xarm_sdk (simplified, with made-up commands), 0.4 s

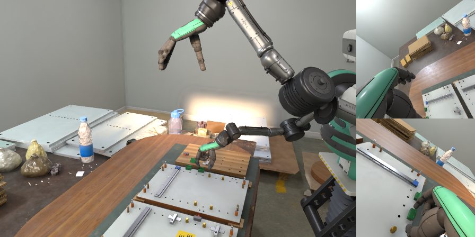R 532 -203 246, 8 11 -99, 98 -20 5, 23, tips 15 20 124, 15 74 126, 6 43 74, -10 40 66, -22 40 59. L 598 143 767, 0 0 -100, -100 0 0, 96, tips 15 12 123, 21 -106 124, 4 -106 125, -13 -107 122, -28 -104 102. Base. Camera 484 937 884, 15 -93 -33, -99 -16 2
right.set_servo_cartesian([532.0, -203.2, 246.3, 177.0, -7.1, 79.0])
right.set_gripper_position(204)
right.move_thumb(14.7, 20.4, 124.3)
right.move_index(15.2, 73.5, 125.7)
right.move_middle(6.1, 43.3, 73.8)
right.move_ring(-9.9, 40.4, 65.6)
right.move_little(-21.9, 39.8, 58.7)
left.set_servo_cartesian([598.2, 142.9, 767.1, 179.7, -0.1, -89.9])
left.set_gripper_position(850)
left.move_thumb(15.1, 12.0, 123.1)
left.move_index(21.1, -105.7, 124.2)
left.move_middle(4.0, -106.2, 125.3)
left.move_ring(-12.5, -106.9, 121.5)
left.move_little(-28.1, -104.4, 102.2)
base.move(0.0, 0.0, 0.0)

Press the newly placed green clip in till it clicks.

right.set_servo_cartesian([516.6, -200.5, 236.0, 175.4, -13.4, 79.5])
right.set_gripper_position(203)
right.move_thumb(14.8, 20.5, 124.3)
right.move_index(15.1, 73.2, 125.7)
right.move_middle(5.8, 43.3, 74.0)
right.move_ring(-9.9, 40.1, 65.2)
right.move_little(-20.9, 38.8, 59.7)
left.set_servo_cartesian([597.3, 142.5, 767.7, 179.8, 0.0, -89.9])
base.move(-0.1, -0.1, 0.0)
